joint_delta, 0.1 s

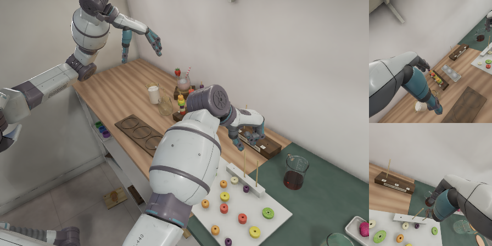R joints 111 40 -63 91 -129 80 -135, 910 -187 208, 9 0 -100, 100 0 9, 10, tips 21 36 153, 23 80 155, 9 54 93. L joints 114 50 -38 112 68 -112 45, 689 274 398, 0 0 -100, -100 0 0, 119, tips 21 14 152, 30 -130 154, 6 -130 154. Torso joints 364. Base. Camera 584 -699 756, 19 78 -60, 94 -32 -11

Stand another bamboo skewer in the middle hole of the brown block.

R485497494501488486510499t500500500i500500500m500500499 B500500500
